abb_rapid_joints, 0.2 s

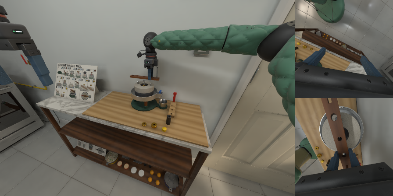R joints 117 22 -102 90 -65 88 -11, 784 28 231, 0 0 -100, 97 -25 0, 29. L joints 156 74 -108 135 136 -110 66, 375 346 354, 0 0 -100, 0 100 0, 110. Torso joints 444. Camera 149 9 447, 86 5 -51, 6 -100 0
T_ROB_R: MoveAbsJ [117.2,22.2,-102.5,90.0,-65.2,88.3,-10.9], vmax, fine, tool0;
T_ROB_R: g_MoveTo 29.3;
T_ROB_L: MoveAbsJ [156.0,74.3,-107.6,134.6,135.7,-109.5,65.8], vmax, fine, tool0;
T_ROB_L: g_MoveTo 110.0;
Set_torso [443.7];

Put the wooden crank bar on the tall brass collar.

T_ROB_R: MoveAbsJ [117.0,22.4,-102.4,90.2,-65.2,88.0,-10.9], vmax, fine, tool0;
T_ROB_R: g_MoveTo 19.5;
